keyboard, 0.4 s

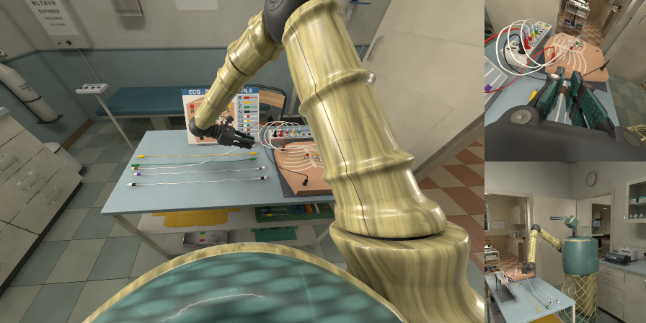R 32 486 575, 90 44 8, 8 0 -100, 14. Base. Head -8 47. Camera 1456, 0 73 68, 100 0 0

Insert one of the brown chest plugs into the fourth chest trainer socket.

> d72 r57 w5 k1 j17 x14
